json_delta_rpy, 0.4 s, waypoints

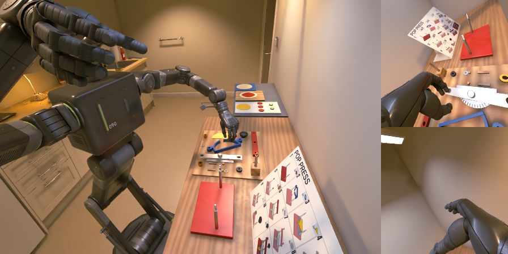R 490 -271 686, 85 35 -39, 45 -88 19, 96, tips 15 -12 123, 21 106 124, 4 106 125, -13 107 122, -28 104 102. L 384 368 127, 0 0 -100, -84 54 0, 26, tips 15 -26 125, 24 -67 125, 6 -67 125, -9 -40 66, -21 -39 59. Base. Camera 693 -460 716, -47 73 -50, 87 49 -10

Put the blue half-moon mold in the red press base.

{"right": {"position": {"x": 0.4, "y": 0.3, "z": 0.0}}, "left": {"position": {"x": -16.8, "y": 46.8, "z": -53.6}, "rotation": {"roll": 0.0, "pitch": 0.0, "yaw": -9.0}, "thumb": {"thumb_x": -0.1, "thumb_y": -0.3, "thumb_z": 0.0}, "index": {"index_x": 0.0, "index_y": -0.1, "index_z": 0.0}, "ring": {"ring_x": 0.0, "ring_y": -0.4, "ring_z": -0.8}, "little": {"little_x": 0.1, "little_y": -0.3, "little_z": 0.4}}, "base": {"forward": 0.1, "left": 0.0, "turn_left": 0.0}}
